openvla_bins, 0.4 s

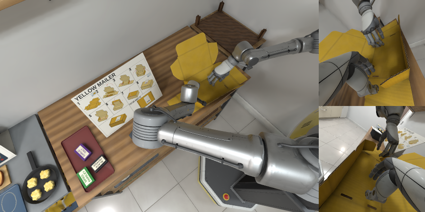R 362 -151 1028, 1 44 90, -91 38 -17, 40, tips 14 24 133, 25 80 135, 6 82 135, -11 84 132. L 189 -68 977, -4 36 93, -43 83 -35, 39, tips 14 -23 134, 25 -78 135, 6 -78 135, -11 -79 131. Base. Camera 916, -5 -43 -90

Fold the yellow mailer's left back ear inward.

135 112 103 127 132 155 120 128 125 129 128 129 128 128 129 128 128 128 128 128 123 102 131 141 155 43 129 115 126 127 136 127 128 132 127 128 129 128 128 128 128
